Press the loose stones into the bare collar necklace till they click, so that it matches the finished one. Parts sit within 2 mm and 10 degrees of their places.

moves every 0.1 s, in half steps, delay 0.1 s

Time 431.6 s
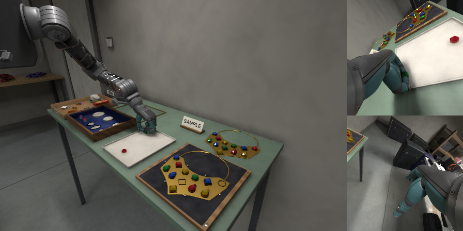C522 R381547350501600500544500410096t515488623i521606624m504606625r487607622e298554364 L468596430500600500411500546007t517470606i518441608m507456574r490459566e386535508

L501496499t501496499i501503498
L504480490500498500500t500497499i501506498m500500497r500500497
L510462479500496500500t500496499m500500497r500500497
L520464461500492500500t500495498i501508497m500500497
L529474441500490500500t500494497i501508496m500500497r500500497
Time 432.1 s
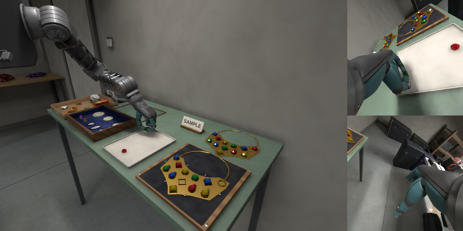C522 R381547350501600500544500410096t515488623i521606624m504606625r487607622e298554364 L469591427500600500410500544005t518468607i519441608m507456569r490459561e387535508

L536486420500486500500t500493496i501509496m500500497
L544494405501482499500e571554418
L547498400501480499500t500492495m500500497r500499498
L549498398500482500500
L546500398500482500500
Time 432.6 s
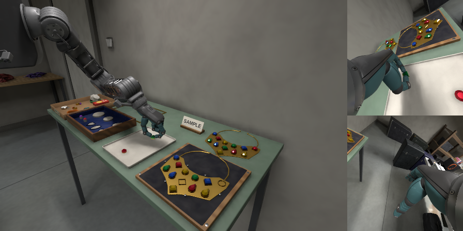C522 R381547350501600500544500410096t515488623i521606624m504606625r487607622e298554364 L480589403500600500405500530005t518468607i518441609m507456565r490459558e403548489

L546500398500482500500t500492496i502509495m500499498r500499498
L547500397500482500500
L547500397499482499500
L546500398499482499500
L544500400500482500500e539488386
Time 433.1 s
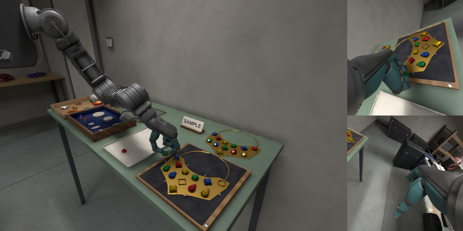C522 R381547350501600500544500410096t515488623i521606624m504606625r487607622e298554364 L493589375500600500401500514005t518468607i519441609m507455563r490458556e418555458

L543502404500482500500e536478391
L541502414500484497500
L531502432500488497500
L520504452499492499500
L513504473499494499500
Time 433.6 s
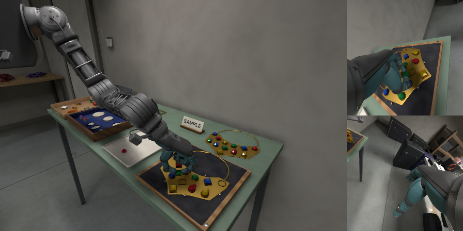C522 R381547350501600500544500410096t515488623i521606624m504606625r487607622e298554364 L503589353500600501400500499005t518468607i519441609m507455563r490458556e426549430

L506502486
L503502494
hold
hold
hold
hold
